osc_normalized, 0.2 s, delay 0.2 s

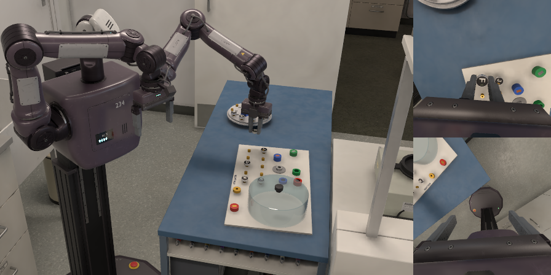R 305 37 1217, 0 0 -100, 0 -100 0, 110. L 262 578 966, 0 0 -100, 93 36 0, 24. Base. Camera 1333 -785 1952, -60 61 -51, 71 71 1

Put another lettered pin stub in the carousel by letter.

[0.000, 0.000, 0.000, 0.000, 0.000, 0.000, -1.00, -0.244, 0.137, 0.002, 0.010, -0.002, 0.050, 1.00, 0.000, 0.000, 0.000]
